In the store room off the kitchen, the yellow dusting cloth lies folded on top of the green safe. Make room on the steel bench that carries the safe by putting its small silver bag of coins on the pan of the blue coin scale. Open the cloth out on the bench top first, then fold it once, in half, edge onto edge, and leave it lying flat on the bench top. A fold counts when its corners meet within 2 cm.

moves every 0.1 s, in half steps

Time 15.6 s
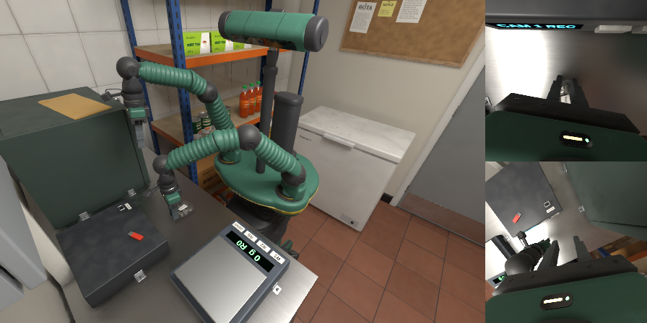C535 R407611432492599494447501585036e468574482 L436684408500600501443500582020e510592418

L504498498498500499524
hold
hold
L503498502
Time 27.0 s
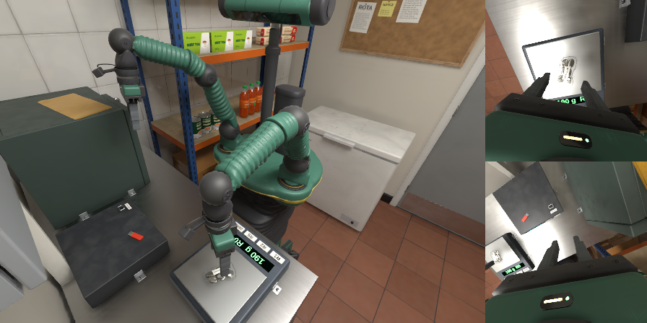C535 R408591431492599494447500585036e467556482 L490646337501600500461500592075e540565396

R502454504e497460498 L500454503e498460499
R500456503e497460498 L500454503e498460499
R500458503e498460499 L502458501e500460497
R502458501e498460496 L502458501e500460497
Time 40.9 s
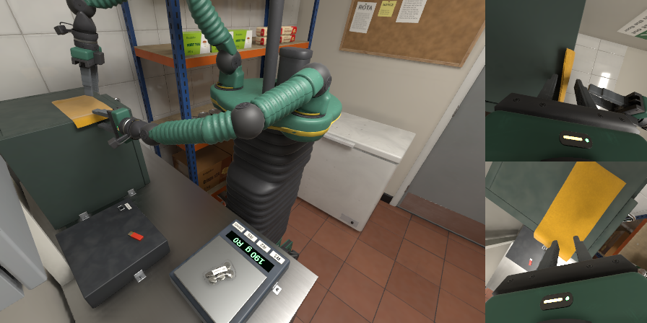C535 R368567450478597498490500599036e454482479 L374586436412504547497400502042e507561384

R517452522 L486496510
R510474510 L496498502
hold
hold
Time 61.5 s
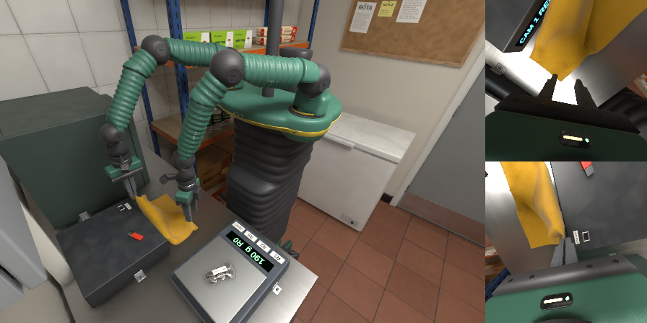C535 R399656409499600499432499427002e432531454 L457670397500600499522501597042e494533403

hold
hold
hold
L493500500500498500500
L480502501502496501500
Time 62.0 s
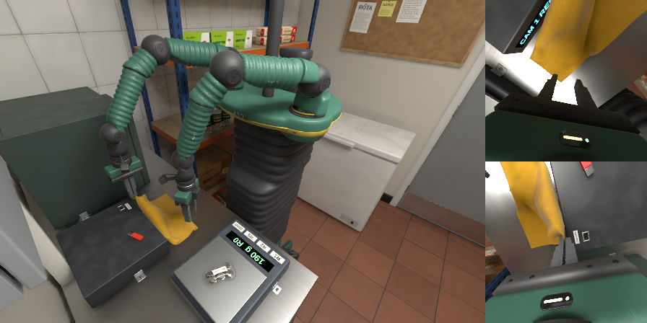C535 R399656409499600499432499427002e432531454 L456671397500600500521500598042e494533404

L466504503503492500500
L454506502500490500500
L452508503500490500500
L453510504500492500500
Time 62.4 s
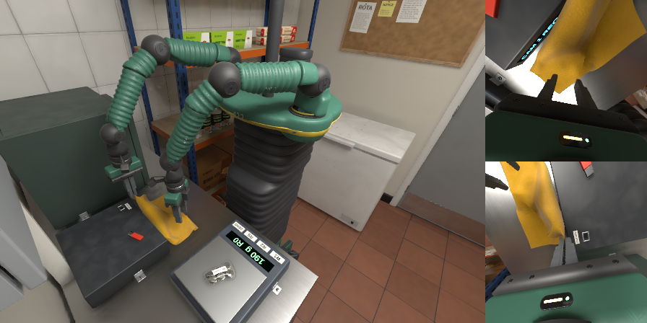C535 R399656409499600499432499427002e432531454 L446673398501600501514499599042e492540405

L462516502500494500500
L470522501
L479520502
L489514502
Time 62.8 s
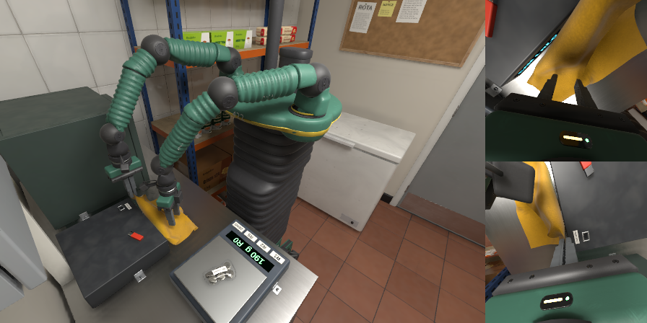C535 R399656409499600499432499427002e432531454 L439678398501600501513499599042e491550407

L496506502
hold
hold
hold
L503504500500498503500
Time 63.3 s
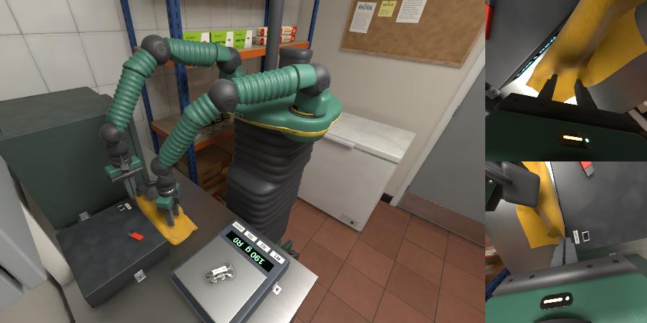C535 R399656409499600499432499427002e432531454 L438678398501600500513500599042e491552407

L500512500
L499518502
L499520502499500502500
L502518501
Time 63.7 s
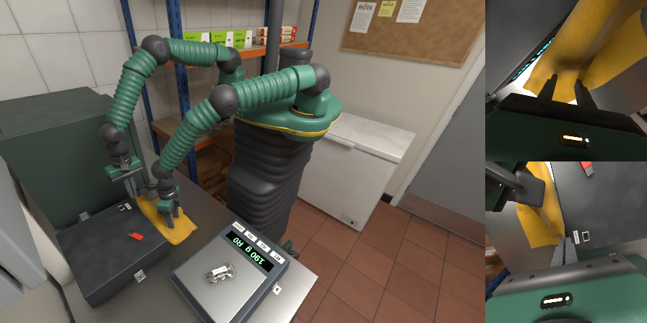C535 R399656409499600499432499427002e432531454 L438683398500600500512500599042e491557408

L504510501
L504504501
hold
hold
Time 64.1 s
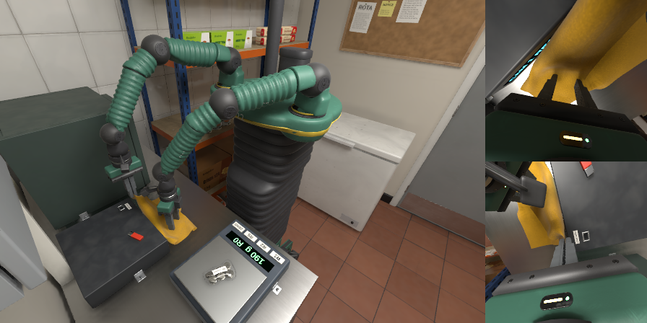C535 R399656409499600499432499427002e432531454 L438685398499600500512500599042e491559408

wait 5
L503500500
hold
hold
hold
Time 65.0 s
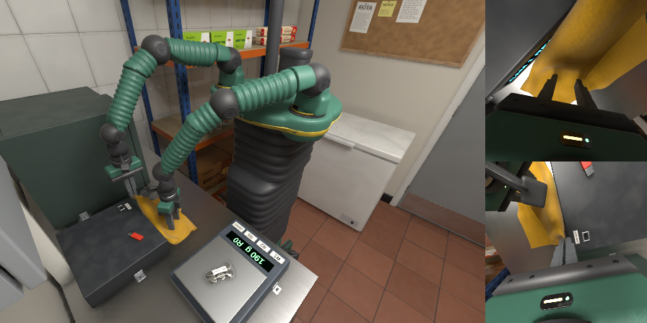C535 R399656409499600499432499427002e432531454 L438685398499600500512500599042e491559408

hold
L504500501500500500490
L504500498500500500490
L502500494500500500490
L501500491500500500494
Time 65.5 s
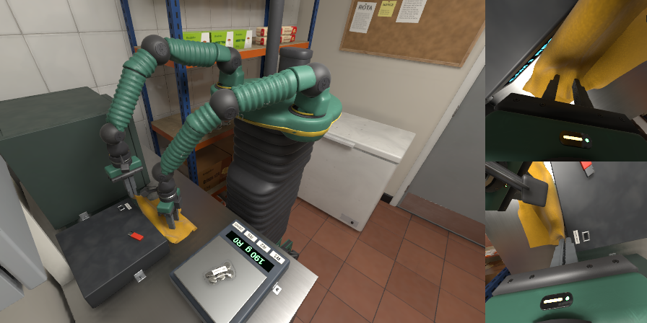C535 R399656409499600499432499427002e432531454 L438685398499600501512499599032e492560408

L501500491499500502490
L504500491
L504500491498500499490
L503500490498500499490
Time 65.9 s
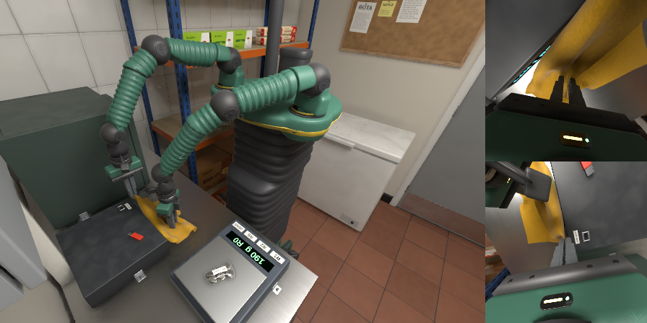C535 R399656409499600499432499427002e432531454 L437685396499600500512500599010e492560408

L501500491500500500497
L503500490
L504500491500500500495
L504500491
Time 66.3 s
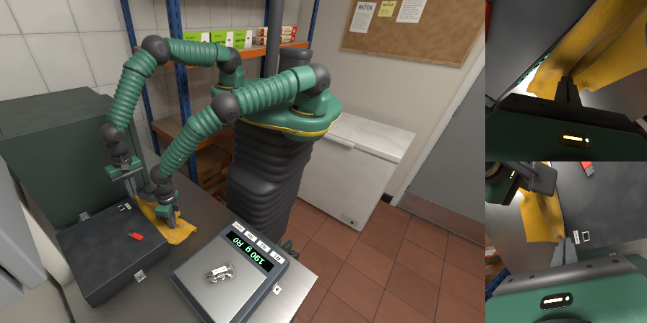C535 R399656409499600499432499427002e432531454 L437685394499600501512500599002e492561407

L503500492
L503500495
hold
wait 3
L505498496
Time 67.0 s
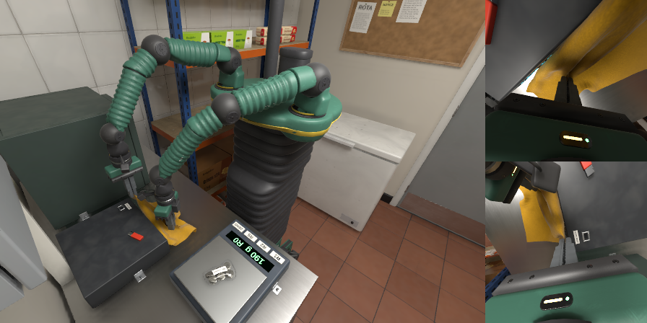C535 R399656409499600499432499427002e432531454 L437684393499600500512500599002e493562406

L509490491500506500500
R506496499 L509480484500512500500
R508496499 L511464474500520500500
R511496498 L515450464500528500500
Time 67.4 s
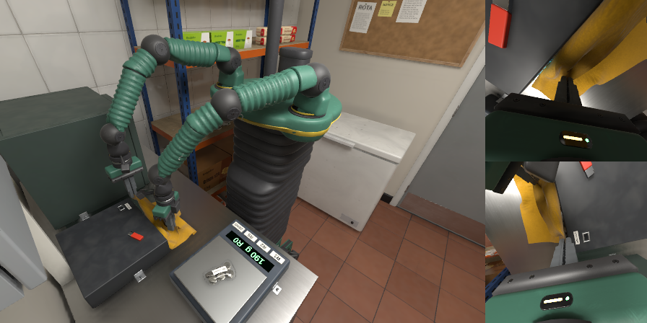C535 R399656409499600499432499427002e432531454 L438680389499600500523500597002e493557404

R513494499501500498500 L517442456499534502500
R514494498 L518440454498536499500
R513496499 L518440454498536499500
R511496498 L517440456500536500500
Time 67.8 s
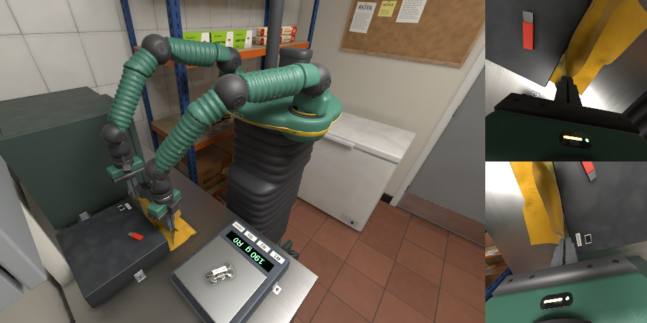C535 R401656408500600500432500427002e432531454 L441667379499600500548501588002e496546396

R511492498 L517438456500536500500
R511486498 L516436457500534497500
R508468499 L514428466500526497500
R507448497 L510418475500518500500
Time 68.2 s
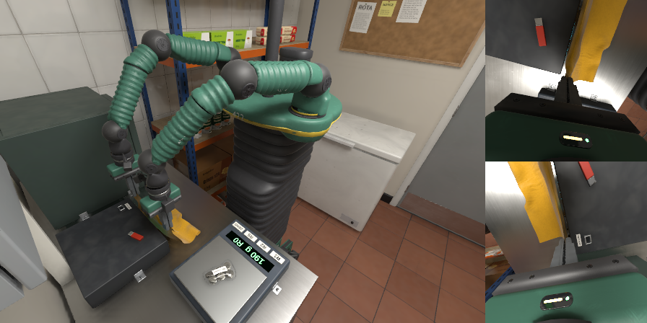C535 R403651407500600500432500427002e433528454 L444653370500600500566500575002e501536390

R503426500 L506410485500510500500
R500412500 L503408492
R495412497 L499414494
R493420495 L497422490
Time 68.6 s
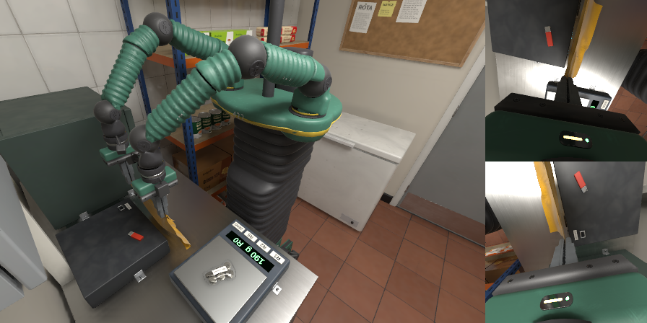C535 R403634406500600499432500427002e436516457 L443634368499600500568501573002e505523390

R490430493 L495432489
R489440492 L494442491
R492456494 L496458492
R495470497 L499470494
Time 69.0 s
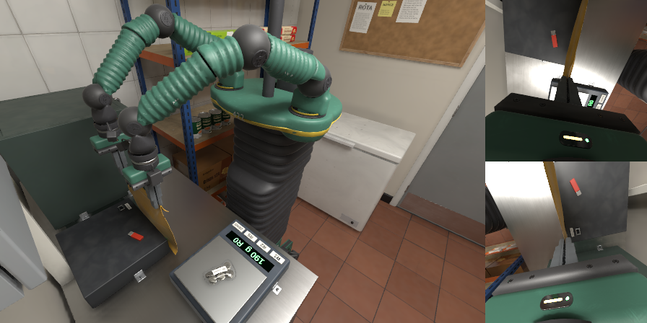C535 R401623404500600500432500427002e437511459 L441624367499600500568500573002e507518390

R497484500 L502484497
hold
hold
hold
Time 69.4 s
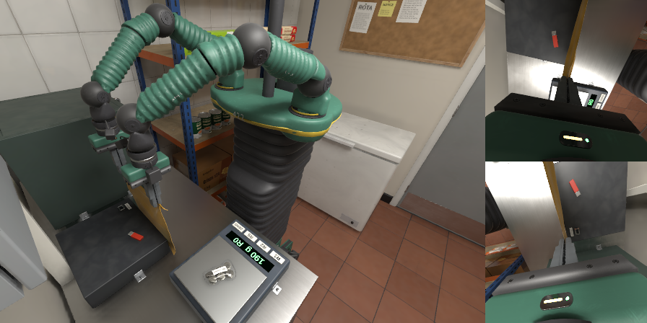C535 R400622404500600500432500427002e437510459 L441622366499600500568500573002e507517391

hold
hold
hold
hold
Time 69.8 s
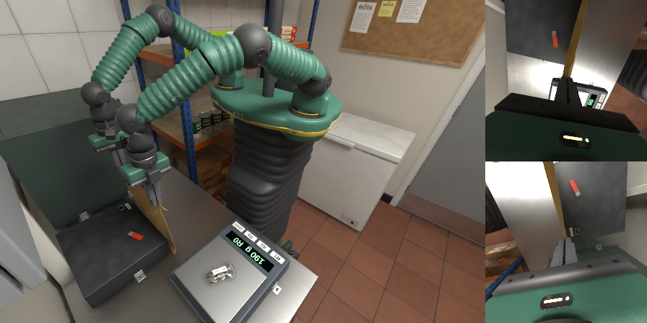C535 R400622404500600500432500427002e437510459 L441622366499600500568500573002e507517391

hold
hold
hold
hold
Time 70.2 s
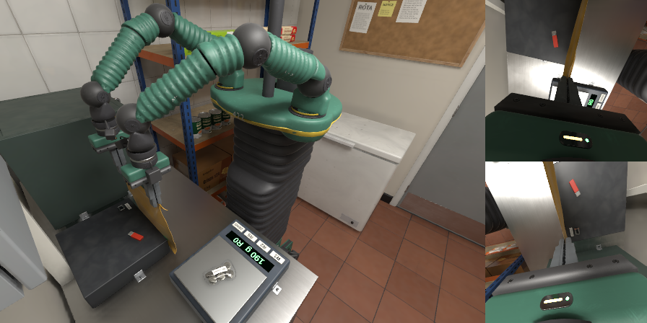C535 R400622404500600500432500427002e437510459 L441622366499600500568500573002e507517391

Le503514490
Le510522475
Le515526469
L504500498e516530467
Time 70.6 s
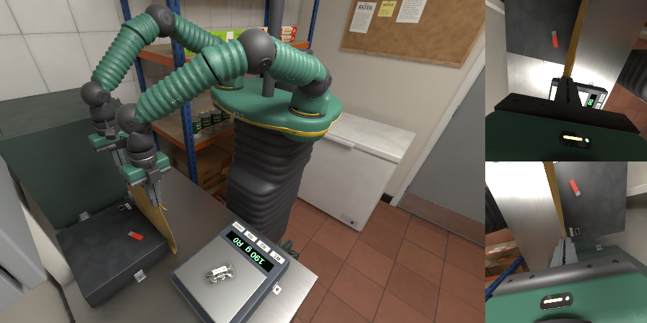C535 R400622404500600500432500427002e437510459 L441622366500600500568500573002e510520387

Le516536467
Le516538470
R505502506 L508504503e515530476
R511510515 L515512510e508516486
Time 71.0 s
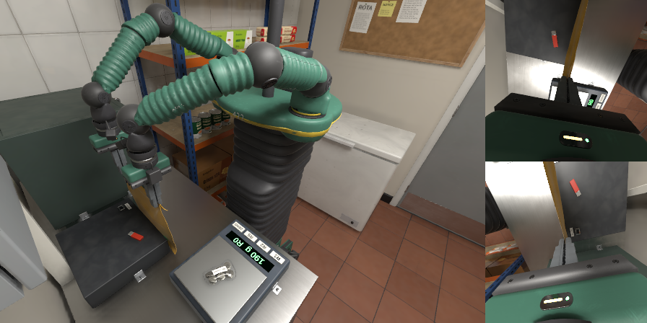C535 R401623405500600500432500427002e437510459 L442623367499600500568500573002e514525380

R520524527 L524528525
R531540539502502501500 L535544537
R541552549503502500500 L544554546502498497500
R548560553505500496500 L549562552505498493500
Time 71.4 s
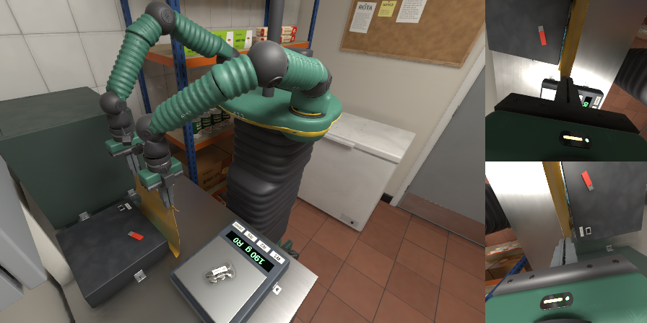C535 R408633413501600501432501427002e438509460 L448633375501600501568499573002e516524379

R551566556509500494500 L552568554507498493500
R552570559511500491500 L556570556510500490500
R553570557514500488500 L557572558512500486500e494546491
R553570560514500488500 L554574558514500488500
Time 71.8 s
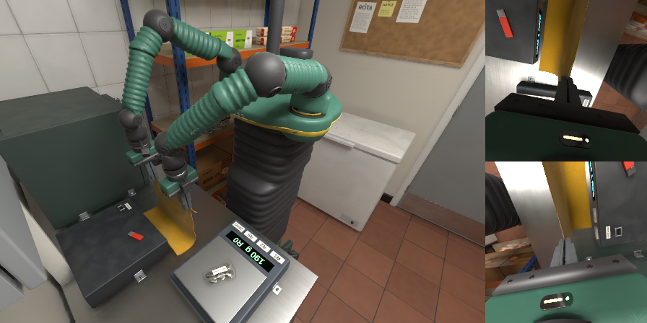C535 R419648424509599509432513428002e436514458 L459648386508599508568488572002e515530378

R553570560514500488500 L556574556514498488500
R553570557514500488500 L557572558514498488500
R551566556514500488500 L556568556515500486500
R548562553515500489500 L552566554515500486500
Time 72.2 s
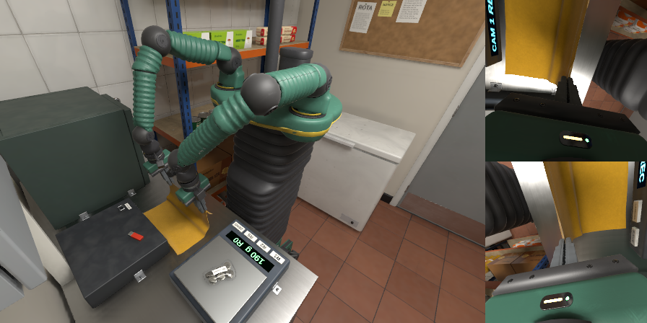C535 R430663436518597519434526429002e433525455 L470663398517597519566475571002e514540377

R546560550516500487500 L549562549513498485500
R544556546515500486500 L545558547513500485500
R537550538513500489500 L540554540512500486500
R530544534509500494500 L535550534509500491500e501560506
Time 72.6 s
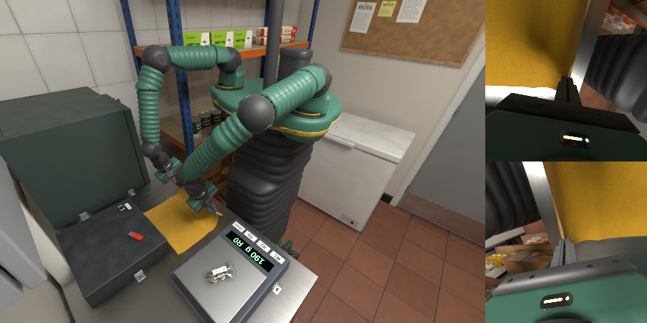C535 R438676445526592529437539433002e431538453 L478676407526592528563462568002e512553378

R522538525500500500500 L525542523501500498500
R512530514491500509500 L516532512491500509500
R507522507483500517500 L510524507481500516500
R503514502475500524500 L505516503474500523500
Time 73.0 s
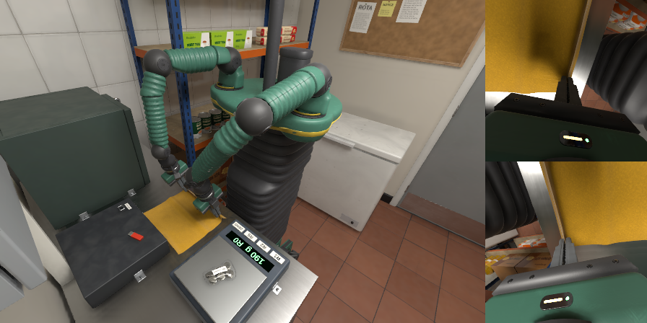C535 R441683448519596521434528430002e432541452 L481683410519596520565472570002e511555379

R502508501473500528500 L503508500472500526500
R500504500474500526500 L501504498472500526500e441438563
R500500500478500521500 L501500498478500521500
R499498502484500516500 L502498501485500514500
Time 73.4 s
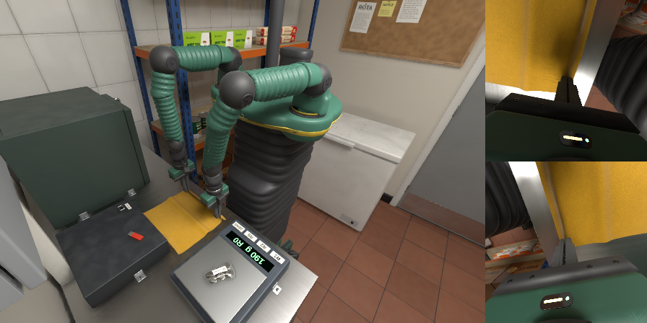C535 R441684448505600505432507427002e439538445 L481684409503600504568495573002e500543391

R499498502490500510500 L503498502490500507500
L505498503e487496522
Le495496511
hold
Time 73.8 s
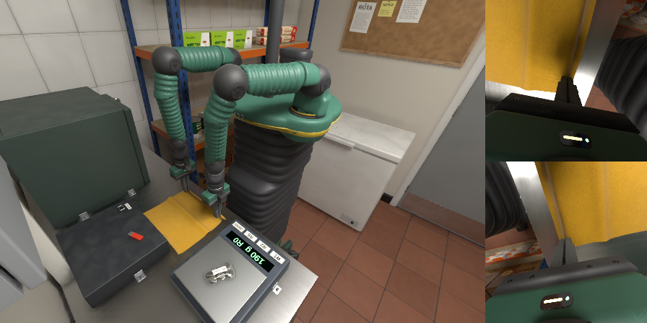C535 R440684448500600501431501427002e442538443 L481684410500600500568500573002e496540398

hold
hold
R502502501 L504502501
R502506501 L504506501
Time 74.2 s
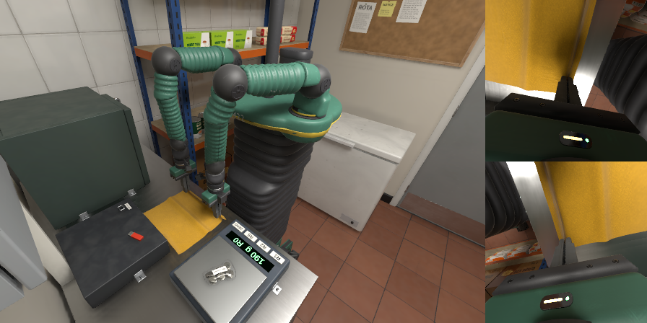C535 R440685448500600501431501427002e442538443 L481685410500600500568500573002e496540398

R502506501
R502502501499500502511 L504506501500500500511
L506506499
R499504502500500500517 L506504499500500500513
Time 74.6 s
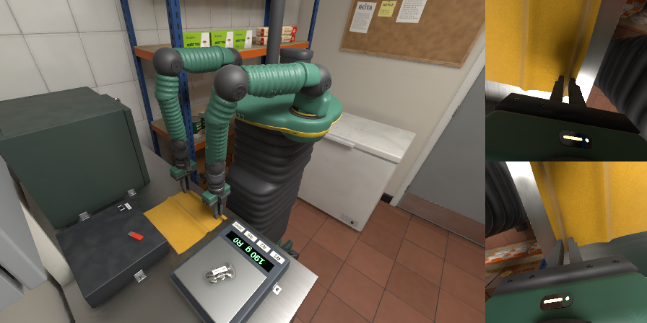C535 R440685448500600500431500427020e443539442 L481685409500600500568500573020e496541398

R502502504 L506504502
R504502508500500500508 L508504506500500500508
R505504511 L510504507
R506504509500500500508 L511504508500500500508
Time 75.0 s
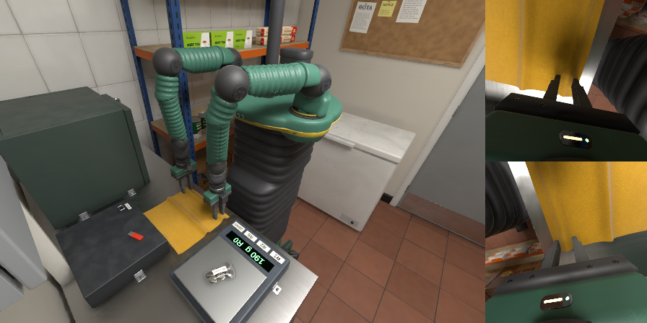C535 R441685449500600500431500427035e442539443 L482685410500600500568500573035e496541397

R506504512 L513504506
R506504512502500501508 L511504505498498499508
R506502512 L511504505
R506502512500500500508 L511504508500500500508
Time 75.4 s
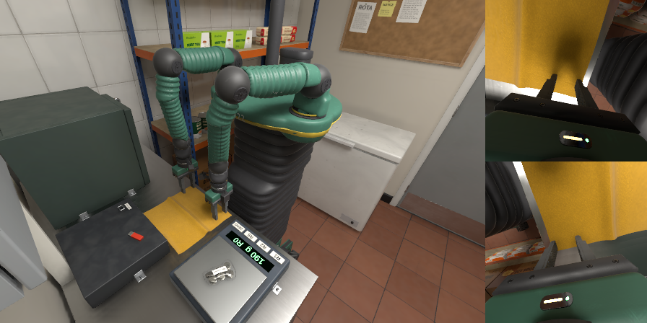C535 R442685451500600500431500427050e443539442 L484685411500600500568500574050e497541396

R506504512 L513504506
R506504509 L511504505
hold
L506504502
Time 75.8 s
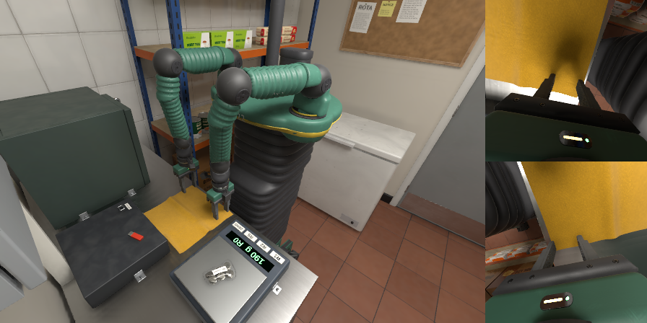C535 R443685452500600500431500427051e443539442 L485685412500600500568500574051e498542394

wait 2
R502502504 L504502501
R500492503502500501497 L504494501498500499497
R497482500502500501490 L502482497498500499490
R489466487500500500495 L489466487
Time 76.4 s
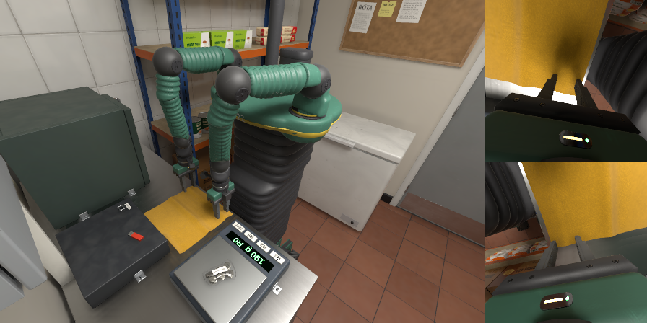C535 R442683452500600500431500427041e444538442 L485684412500600500568500574041e498540395

R480456476 L480456476
R470458466 L469458468
R463466459 L461468462
R460482450 L455484456
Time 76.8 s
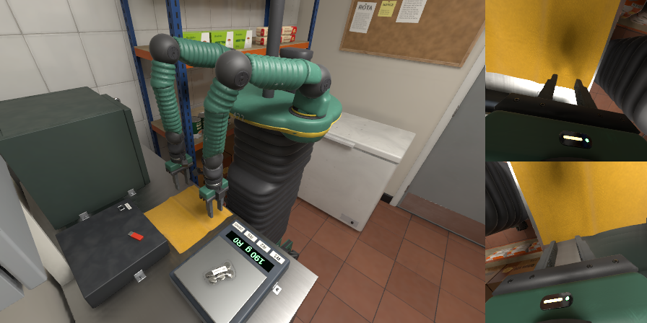C535 R436675445500600500431500427043e441529446 L478675405500600499568500574041e498532396

R458496446 L456496452
R466502454 L463502459
R476502468 L471502472
R489500485 L486500488
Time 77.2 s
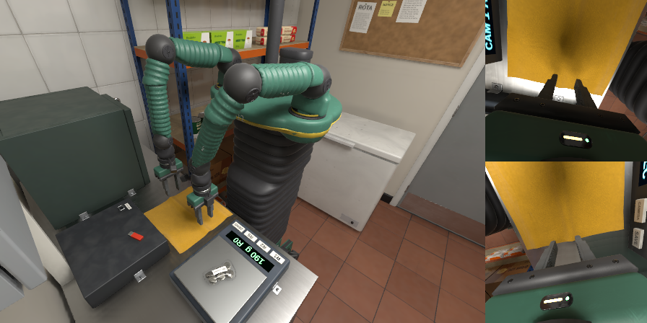C535 R428676435500600501431500427043e437530449 L469676396501600500568500574041e504538387

L498498499
hold
hold
R502504494 L505504493
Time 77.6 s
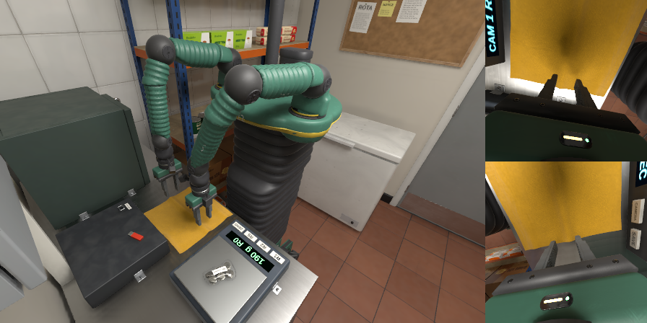C535 R428676435500600500431500427043e437531449 L469676396501600499568500574041e504538387

R502514487 L505514486502502501500
R504522483500498500500 L507522480
R504526481 L507526480
R505526489 L506526487499500502500
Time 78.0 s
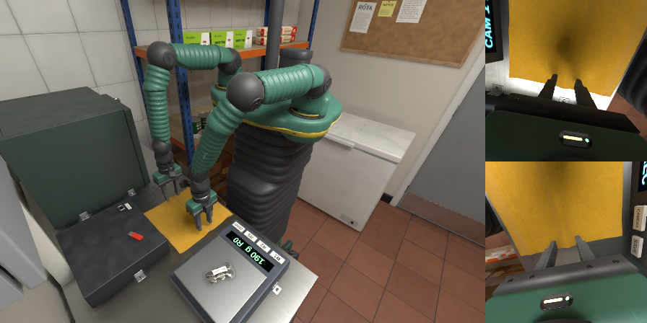C535 R428680431500600500432500427043e438536447 L470680393500600500568500573041e506543384

R504524498 L503524495
R502518501 L502518501
R500510503 L500512503
R502504501 L502504501
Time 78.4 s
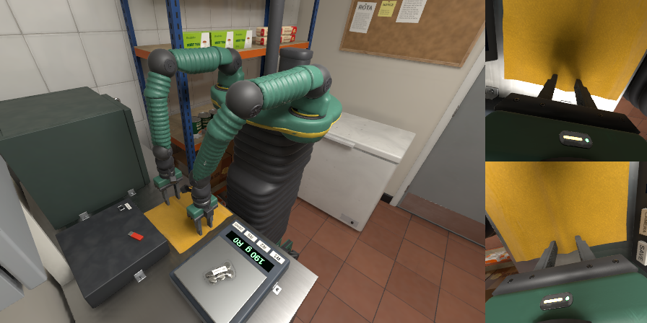C535 R428685431500600500432500427043e438540446 L470685392500600500568500573041e505547385

R502500501500500500497
hold
hold
hold
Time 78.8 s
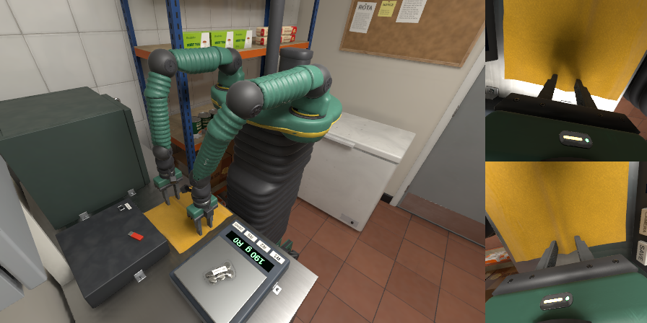C535 R428685431500600500432500427041e438540446 L470685392500600500568500573041e505547385

hold
R502502501
R502502501500500500490 L502502501500500500490
R500502503
R500502503500500500490 L503502500500500500490
R500502503500500500490 L506502499502500501490
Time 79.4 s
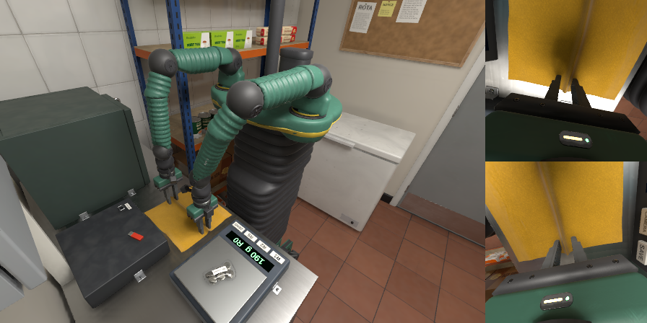C535 R428685431500600500432500427025e438540446 L470685392500600500568500573025e505547385

R499502504500500500490 L506502499502500501490
R499502504500500500490 L506502499500500500490
R499502504500500500492 L504502498500500500493
R499502504500500500494 L504502498500500500494
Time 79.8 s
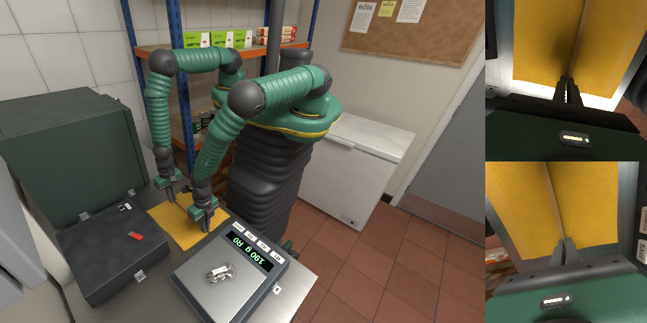C535 R428685431500600500432500427006e437540447 L470685391499600500568500573006e505547384

R498502503 L506502499
hold
hold
hold
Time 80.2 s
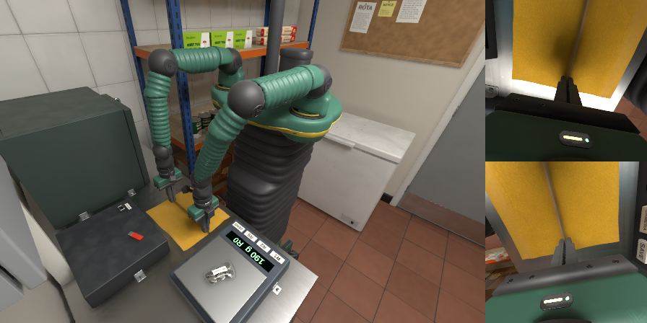C535 R428685431500600500432500427003e437540447 L471685391499600500568500573003e505547384

R502490504504500498500 L504488501502500497500
R504472505506500495500 L506472502506500492500
R505448506511500488500 L507448505511500488500
R509428511516500484500e487452522 L510430510514500483500
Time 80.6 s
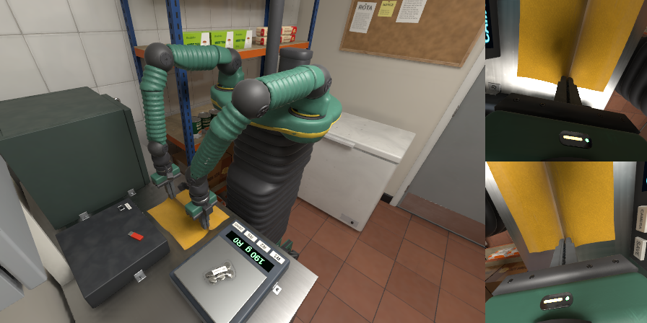C535 R428680432504600504432506427003e435536449 L471679391504600505568494573003e509544381

R513418516520500482500e489452522 L517422517518500481500
R521418519522500479500 L522420521522500479500
R526424526526500477500 L526426526525500476500
R528432530528500474500 L528432530528500474500e519514484
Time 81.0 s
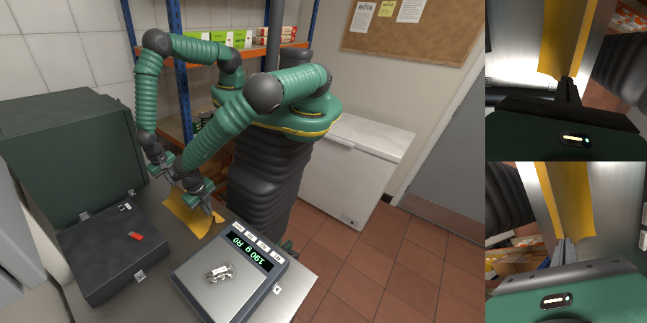C535 R433662437521595523435530430003e433527454 L475662396521595522565470570003e515540376

R533440536530500472500 L535440537530500472500
R540446540528500474500 L540446540530500472500
R544456546527500475500 L544456546527500475500
R544464548526500477500 L547466548525500476500
